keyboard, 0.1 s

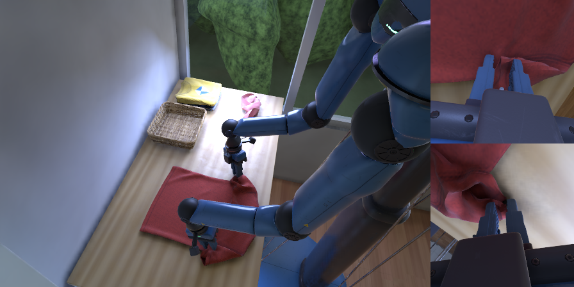R 126 1017 732, 19 95 -25, -57 31 76, 14. L 11 1015 411, 29 95 -9, 91 -31 -28, 23. Base. Camera 1036, 2 75 66, 100 -3 0

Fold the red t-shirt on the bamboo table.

R> f1 s1 x5 L> d2 x10
